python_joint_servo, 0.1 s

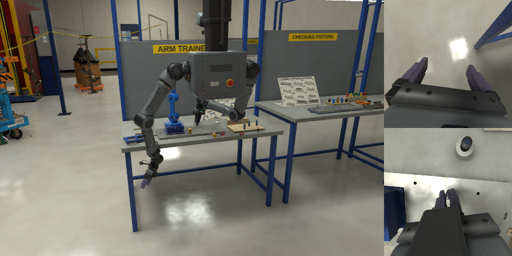R joints 13 -3 -28 91 6 -85 8, 529 -33 829, 32 8 -94, 26 -97 0, 13. L joints -13 41 -47 69 -6 -54 -60, 133 465 519, -8 46 -88, 87 -40 -28, 94. Torso joints 451. Base. Camera -1514 554 1456, 92 -24 -31, -26 -97 -2
right.servo_j([0.235, -0.046, -0.497, 1.580, 0.111, -1.481, 0.135])
right.gripper.move(0.013)
left.servo_j([-0.224, 0.710, -0.817, 1.202, -0.112, -0.949, -1.041])
left.gripper.move(0.094)
torso.move(0.451)
base.move(0.000, 0.000, 0.000)

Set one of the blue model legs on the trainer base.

right.servo_j([0.250, -0.061, -0.486, 1.558, 0.106, -1.497, 0.130])
right.gripper.move(0.000)
